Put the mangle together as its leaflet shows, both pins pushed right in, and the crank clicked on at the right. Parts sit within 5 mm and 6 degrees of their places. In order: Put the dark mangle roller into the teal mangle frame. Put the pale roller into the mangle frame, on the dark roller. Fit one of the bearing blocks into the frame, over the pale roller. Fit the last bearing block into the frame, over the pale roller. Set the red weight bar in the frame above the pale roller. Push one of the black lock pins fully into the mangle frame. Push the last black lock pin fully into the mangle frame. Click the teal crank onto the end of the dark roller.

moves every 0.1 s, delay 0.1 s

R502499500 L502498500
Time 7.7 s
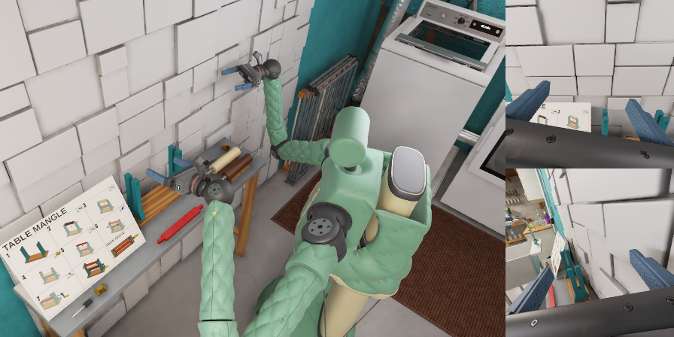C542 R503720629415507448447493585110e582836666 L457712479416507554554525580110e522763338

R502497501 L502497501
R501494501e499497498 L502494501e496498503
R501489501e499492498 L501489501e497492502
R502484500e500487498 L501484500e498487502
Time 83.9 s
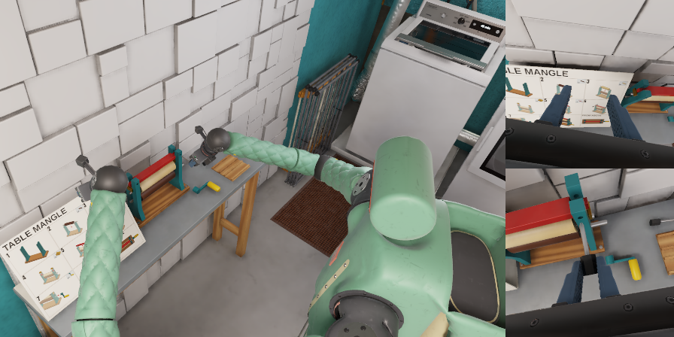C542 R474774553457585531558500581021e614772560 L405730465450570551572500570053e454737322

R493497504
R493497505
R491498506
R488498508
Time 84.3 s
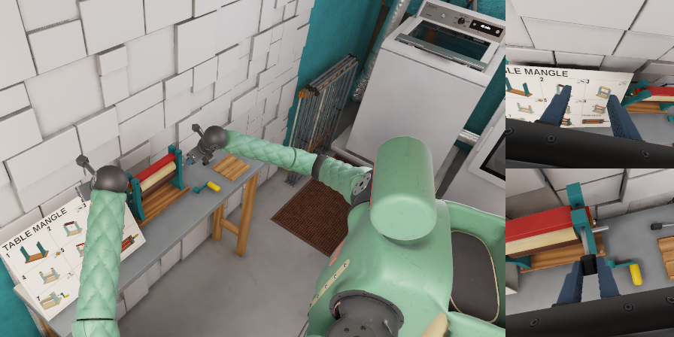C542 R471774556457585530558500581021e612771560 L405730465450570551572500570053e454737322

R486498510
R485498510e481505495
R486499509
R488498508
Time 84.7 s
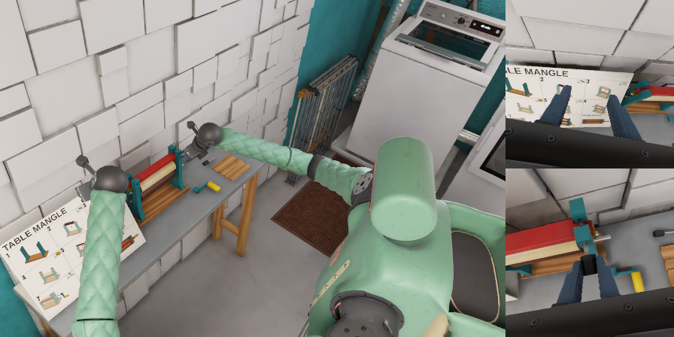C542 R466774559457585530558500582021e607772559 L405730465450570551572500570053e454737322

R490498506
R493498504
R495498503
hold
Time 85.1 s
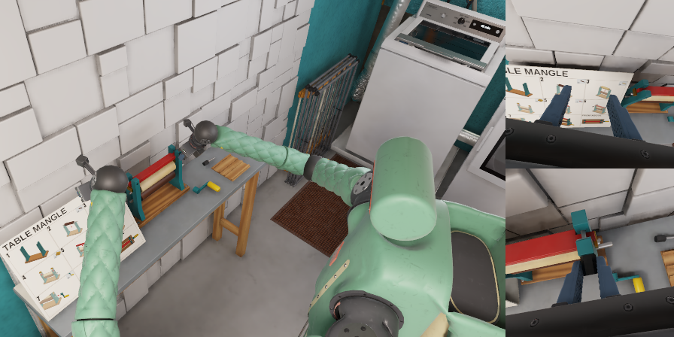C542 R463774562457585530558500581021e604772559 L405730465450570551572500570053e454737322

hold
hold
R498498501500500500523
R502497499
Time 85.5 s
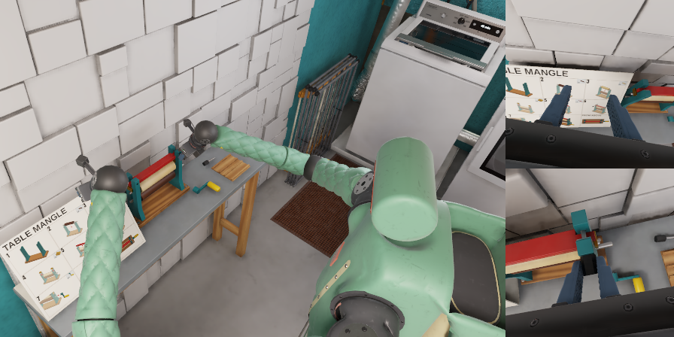C542 R463774562457585530558500581021e603772559 L405730465450570551572500570053e454738322

R508491494
R516484488
R519481487501501500500
R519486489500502500500
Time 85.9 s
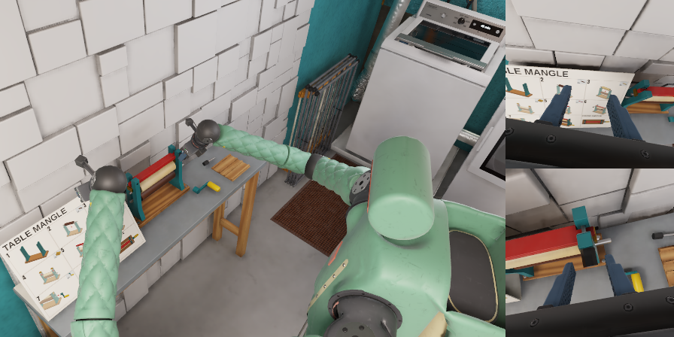C542 R466770559457585530558500581044e605771560 L404730465450570551571500570053e454737322

R518497495499506499500
R518506502498511499500
R521514509498518498500e507496503
R524520515498524498500e512483511
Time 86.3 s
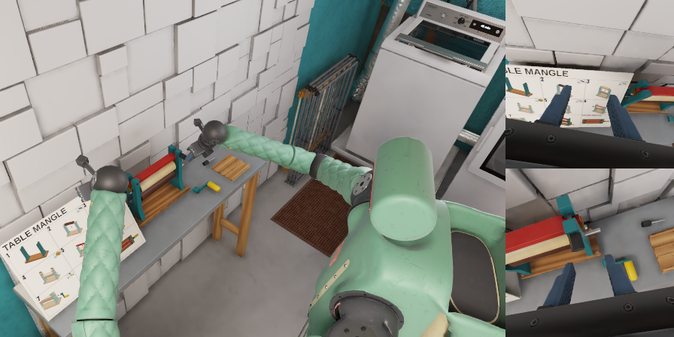C542 R474770559462586534568501574044e609771560 L405730465450570551572500570053e454737322

R523523522497527498500e511473517
R521525526496528499500e506477514
R518526530496528499500e500482510
R514526531496528499500e495492504
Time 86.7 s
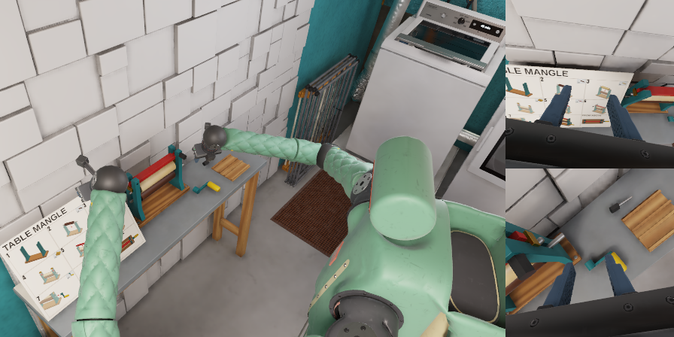C542 R483781569479589541591502542044e616761567 L405730465450570551572500570053e454737322

R511526534496529499500e490494503
R509527534496528499500e486499500
R507525535496528499500e483497501
R505524534496528500500e479503497
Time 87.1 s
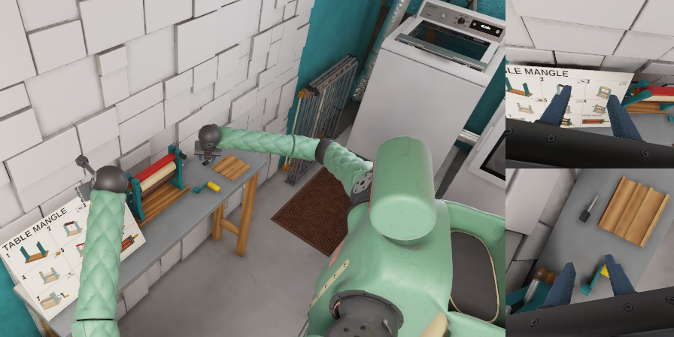C542 R487794584498591540600502501044e615757569 L405730465450570551572500570053e454737322

R501522535496528500500e474504496
R498522533496527500500e470504495
R495517532497526501500e467507493
R493515527497523501500e466510490
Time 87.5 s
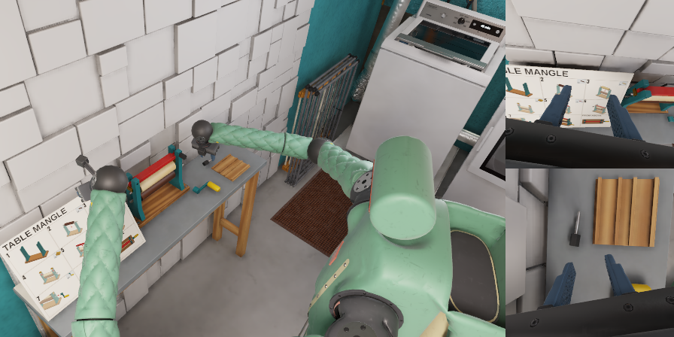C542 R487804599514594532592500461044e607756569 L405730465450570551571500570053e454737321

R492511523498520501500e468505492
R492507518499515501500e471497496
R494503512500510501500e477497497
R497501506500506501500
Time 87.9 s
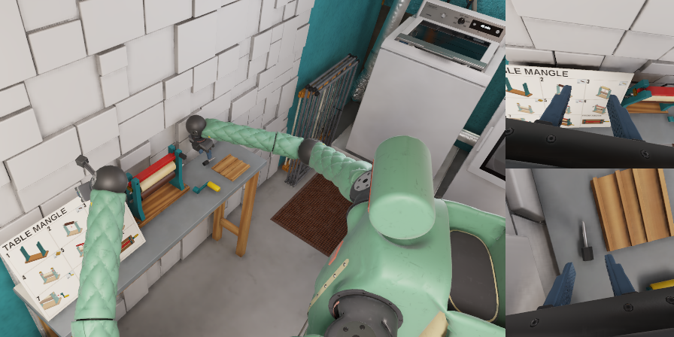C542 R484809609520595524578499438044e598757567 L405730465450570551572500570053e454737321

R499499502
hold
hold
hold
hold
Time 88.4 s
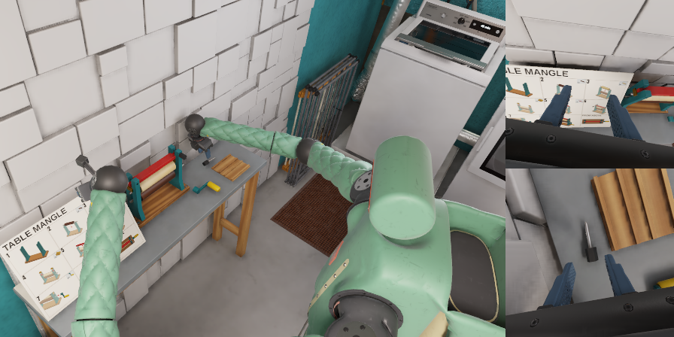C542 R483810610520595524576500435044e596756567 L405730465450570551572500570053e454737321

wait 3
R502507500500501500500
R504517500
R504523500499501500500
R504524502
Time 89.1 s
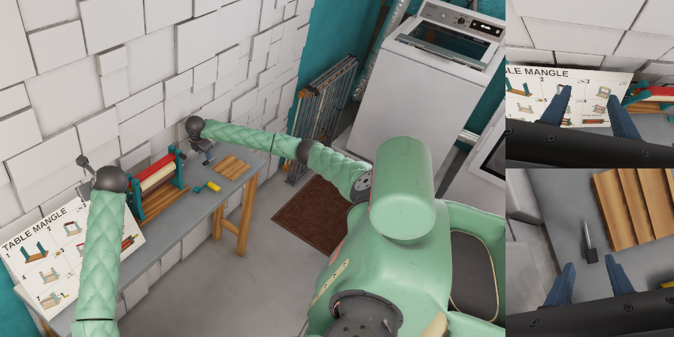C542 R483814610521595523576500434044e596757566 L405730465450570551572500570053e454737321

R503520502
R503517501
R502511500
R502507499
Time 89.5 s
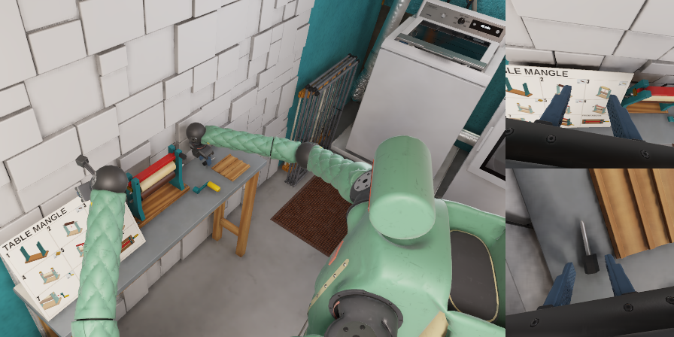C542 R484823612521595522575499434044e595760565 L405730465450570551572500570053e454737321

hold
hold
hold
R501498499501500501460
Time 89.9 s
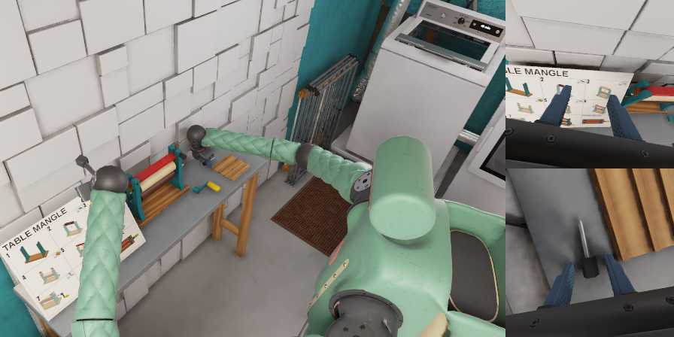C542 R485826612521595523575499434044e596761564 L405730465450570551572500570053e454737321

R501498499501500501460
R501498499500500500460
R500497499500500500462
hold
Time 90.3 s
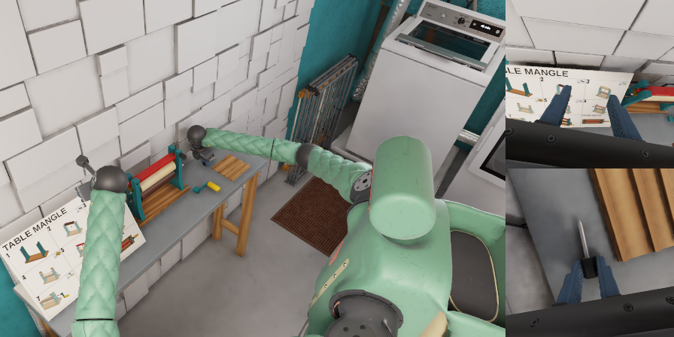C542 R485826612520595523575500434021e596761564 L405730465450570551572500570053e454737321

hold
R501496499
R502486498
R502475496
R503471490500497500500
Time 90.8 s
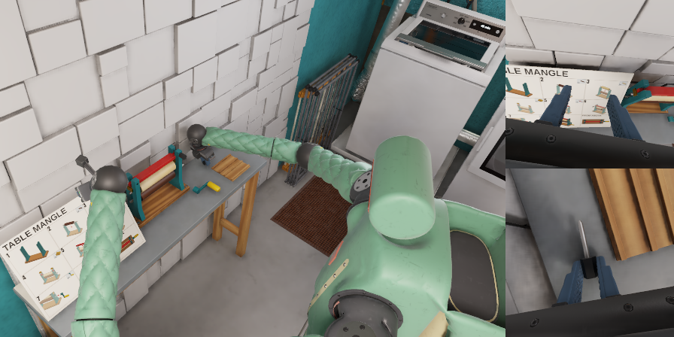C542 R485823612520595523575500434021e596760565 L405730465450570551572500570053e454737321

R504473481500494500500
R507478468500489500500
R508482456500485499500
R510483448500482499500
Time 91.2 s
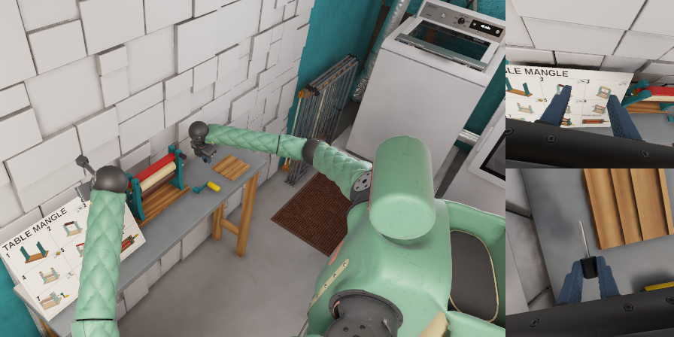C542 R487813602517595526583501444021e602757568 L405730465450570551572500570053e454737321

R509483443499481500500
R507483443499480500500
R504482441500479500500
R500481442500478500500
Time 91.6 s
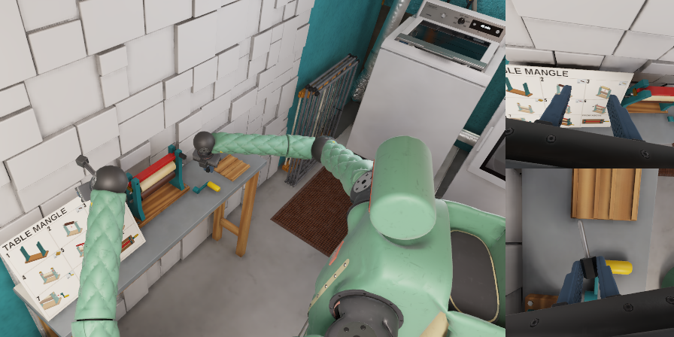C542 R490806578509595530595500470021e611754570 L405730465450570551572500570053e454737321

R497481443499478500500
R493480444499478500500
R489479443500477500500
R484478444500476500500
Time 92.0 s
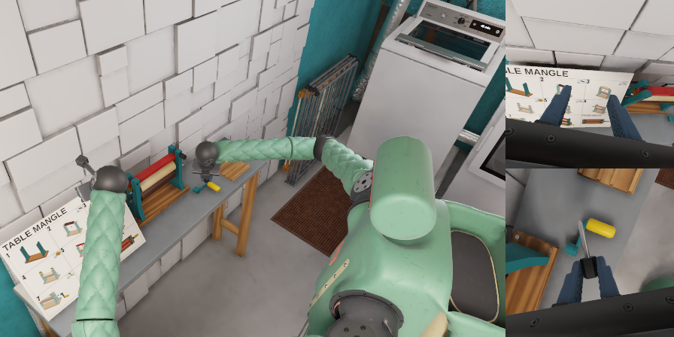C542 R488799555499595531600500501021e612753570 L405730465450570551572500570053e454737321

R479477445500476500500
R474478449500477500500
R469477450500476500500
R465476453500476500500
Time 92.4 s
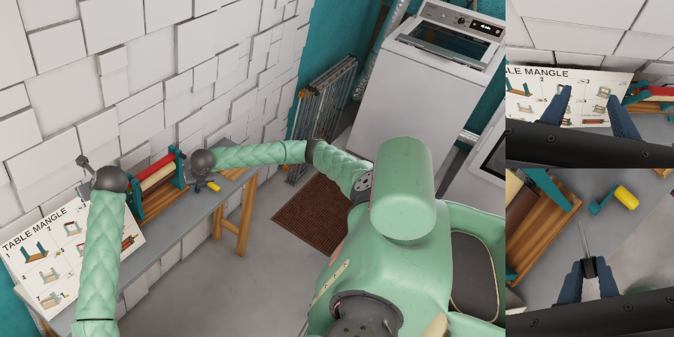C542 R479790532489595529593500536021e601756568 L405730465450570551572500570053e454737322

R462477457500477500500
R458477460500478500500
R457478464500480501500
R458479470500482501500
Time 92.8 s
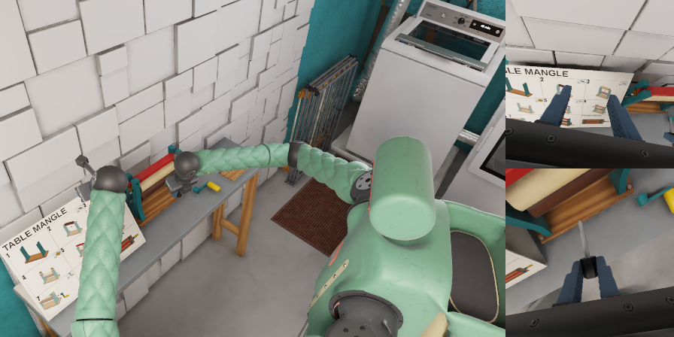C542 R462781515480595524576499565021e582757562 L405730465450570551571500570053e454737322

R461482476500484500500
R467486485500488500500
R473490493500492501500
R482494499500495501500
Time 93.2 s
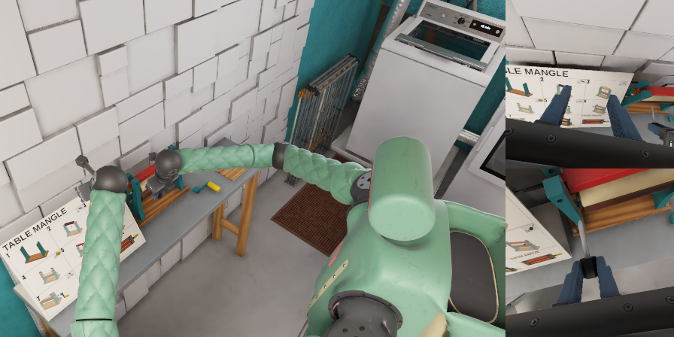C542 R446775506476595519561499579021e566756557 L405730465450570551572500570053e454737322

R490496502
R496497502
hold
hold
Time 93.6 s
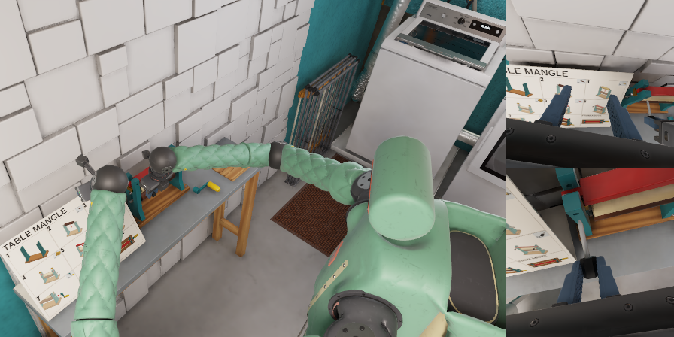C542 R442774507475595518559500581021e562755555 L405730465450570551572500570053e454737322

hold
R497499500
R494499501500501499500
R492498503
R493498504
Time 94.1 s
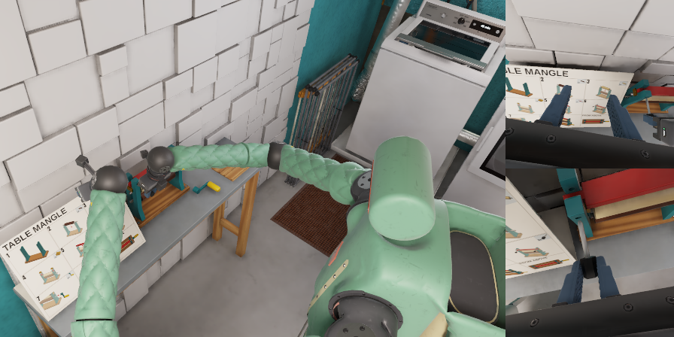C542 R440774507476595518559499581021e561755555 L405730465450570551571500570053e454737322

R493498505
R491498506
R488498509
R487498510500500501500
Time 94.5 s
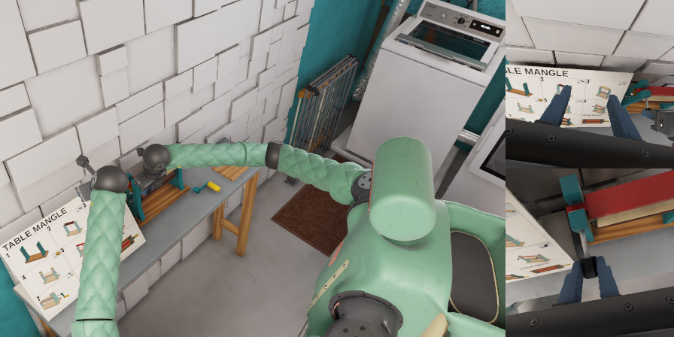C542 R436774510476595518559499580021e559754554 L405730465450570551572500570053e454737322

R486498510
R486498510
R489498508
R491498506
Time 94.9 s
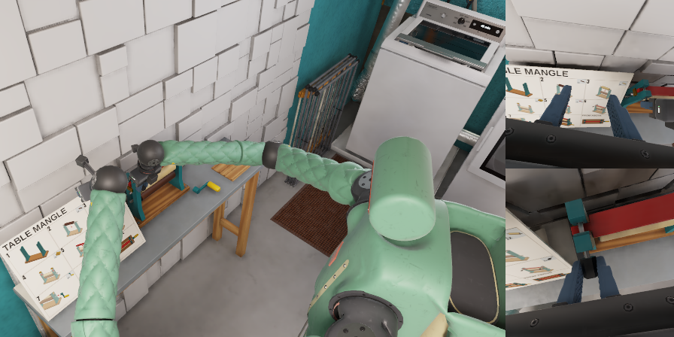C542 R431774514476596518559500581021e557753553 L405730465450570551572500570053e454737322

R493498505
R495498503
R496498503
hold
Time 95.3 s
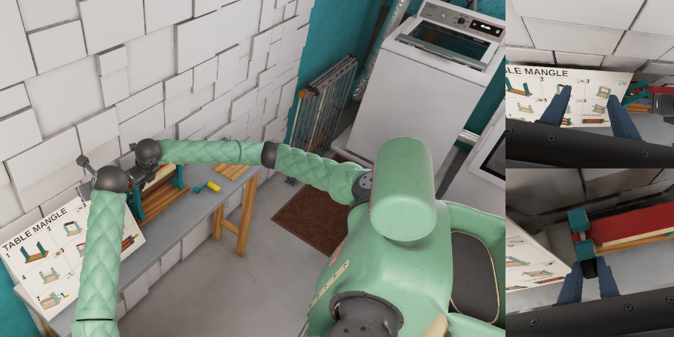C542 R429774515477596518559500581021e555752553 L405730465450570551572500570053e454737322

hold
R498498501500500501523
R501497498500500500500
R507489494
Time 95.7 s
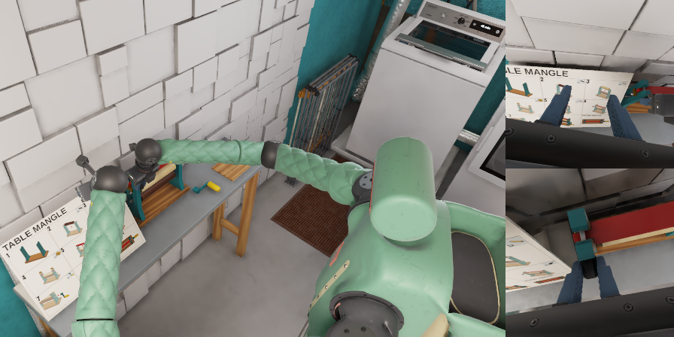C542 R429774515477596517559500581029e555752553 L405730465450570551572500570053e454737322

R514481489
R517476492
R517479498501500501500
R520485511502500503500
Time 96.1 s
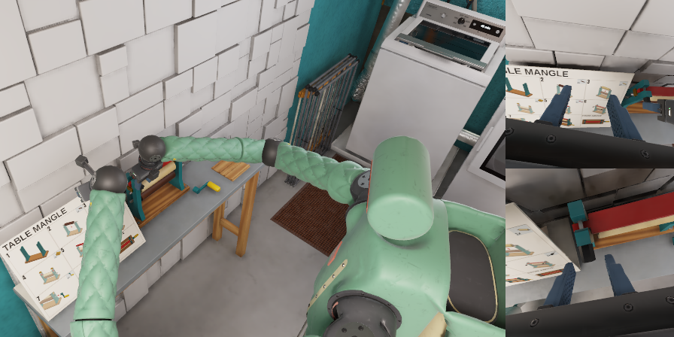C542 R434768513476596518559500581044e557751554 L405730465450570551571500570053e454737322

R525493524502500504500
R532505534503500504500
R537517540504499505500
R538526541504499506500
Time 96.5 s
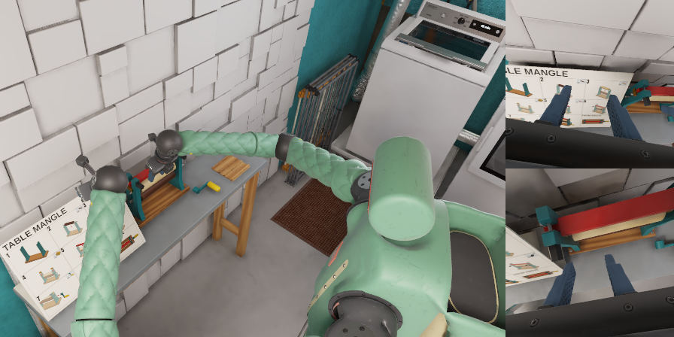C542 R445767524471593521559500581044e569749562 L405730465450570551572500570053e454737322

R536531539504499506500
R534535536504500505500
R534539536504500505500
R532540535504500505500
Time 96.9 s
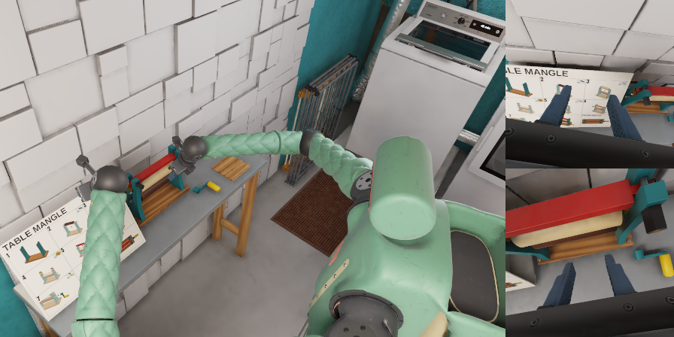C542 R460782541463589526558500581044e595748571 L405730465450570551572500570053e454737321

R532541534504499505500
R530539531504499505500
R527537528503500505500
R522530523503500504500
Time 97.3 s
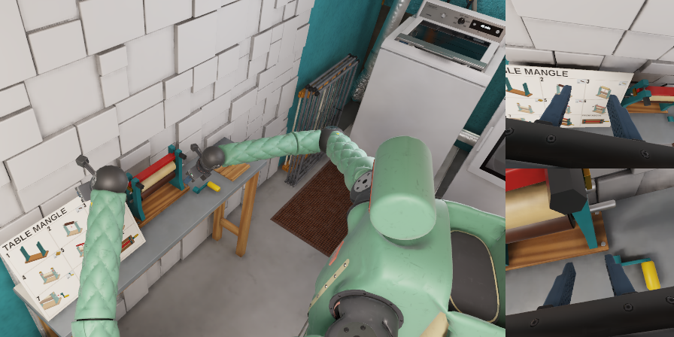C542 R473799556456585530557500582044e616745574 L405730465450570551572500570053e454737321

R517524517502500503500
R511515511501500502500
R507508507501500501500
R504502503
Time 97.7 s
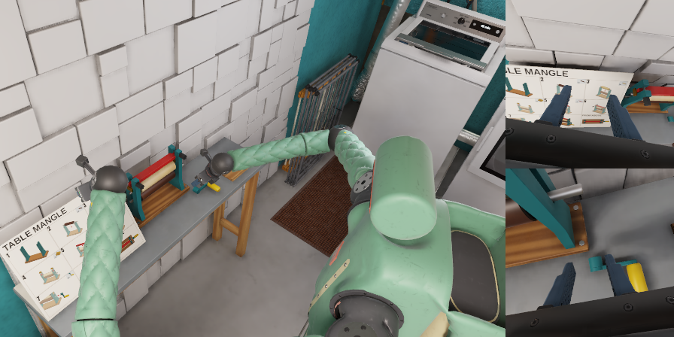C542 R479809563453582532557501582044e626742575 L405730465450570551572500570053e454737321

hold
hold
hold
R498507500
R496516502
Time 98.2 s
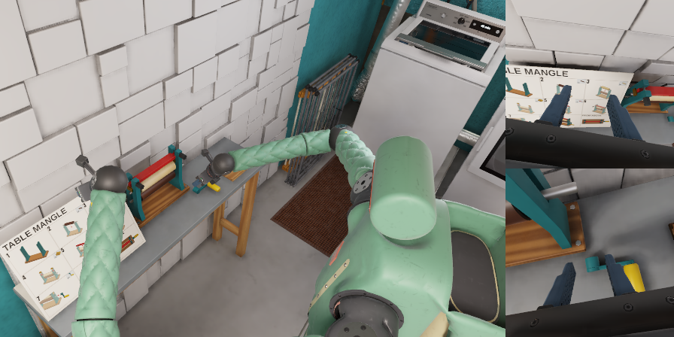C542 R479810563453582533557500582044e627742575 L405730465450570551572500570053e454737321

R495521503
R495522504
R495519502
R497515502501501500500
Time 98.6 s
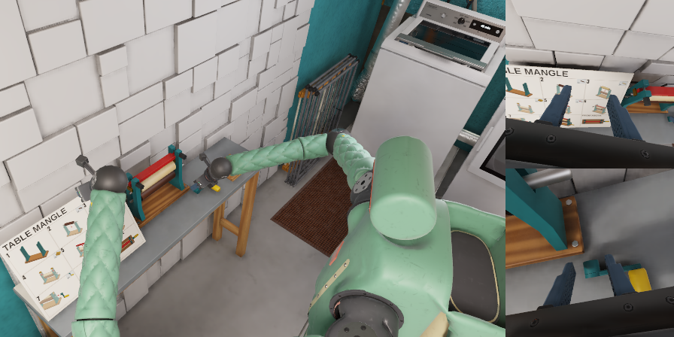C542 R477818565453582532557500582044e624747573 L405730465450570551572500570053e454737322

R498510501
R499506500
R499502500
hold
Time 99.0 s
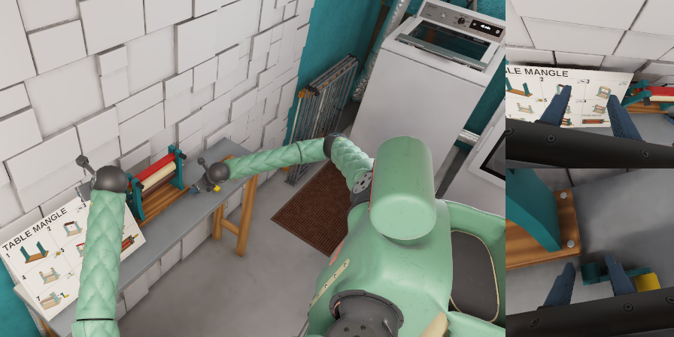C542 R476824566453582533558500582044e623751572 L405730465450570551572500570053e454737321

hold
hold
R501498499500500500460
R501498499500500500460
R501498499500500500460
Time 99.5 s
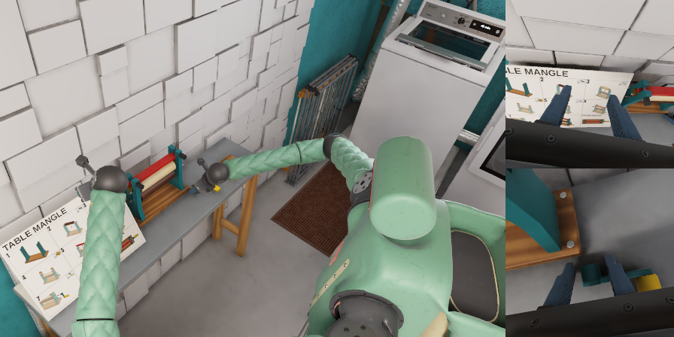C542 R475824566453582533558500582044e623751572 L405730465450570551572500570053e454737321

R501498499500500501465
hold
R501498499500500500500
R500492499
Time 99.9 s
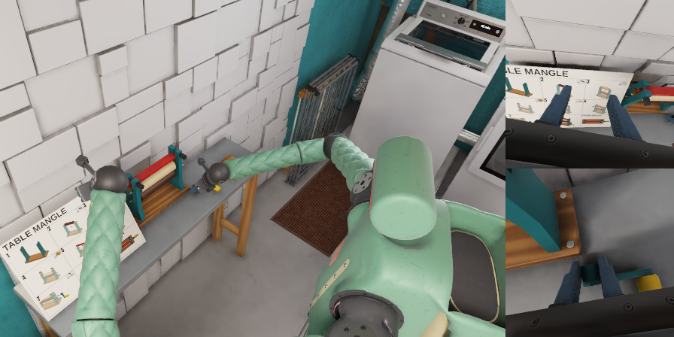C542 R476824566453582533558500582025e623751572 L405730465450570551572500570053e454737321

R500481499
R500473499500498500500e496491504
R500472500500495500500e497488505
R498478502500491500500e498488505
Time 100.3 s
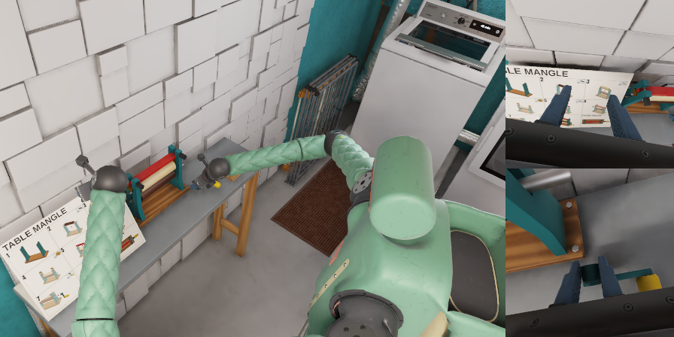C542 R475817566452582532556500583025e623748573 L405730465450570551572500570053e454737321

R496485505500486500500
R495491507500481500500
R494490509500476500500
R494489509500474500500
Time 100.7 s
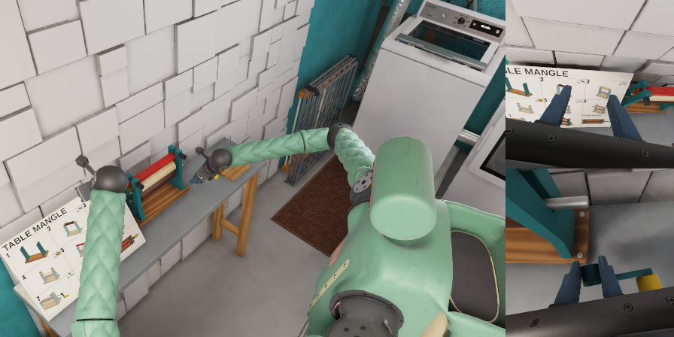C542 R473812569446582520535500594025e625741576 L405730465450570551572500570053e454737322

R495489509500473500500
R494489509500473500500
R494489509501473500500
R495489509501473500500
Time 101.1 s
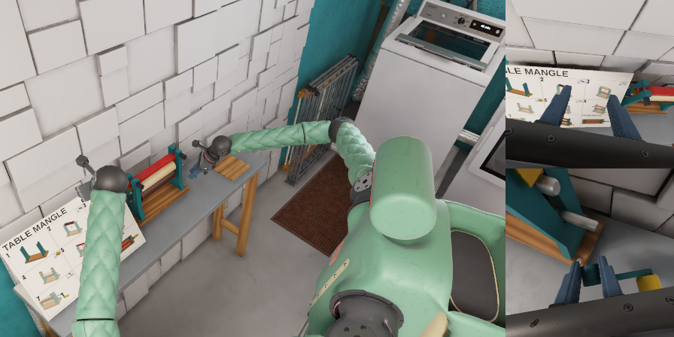C542 R470808573443582497497501600025e626734578 L405730465450570551571500570053e454737321

R496489509500473500500
R496489509500472500500
R496488508501472501500
R496488508501473501500
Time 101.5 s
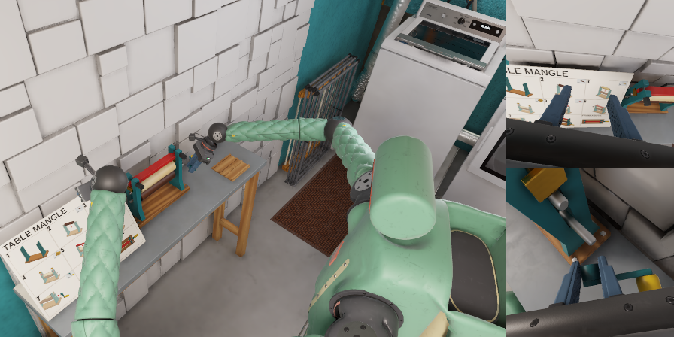C542 R468805578448582475457501590025e622734578 L405730465450570551572500570053e454737321

R497489508500475500500
R497490508500477500500
R498492507501481500500
R498493503501484500500
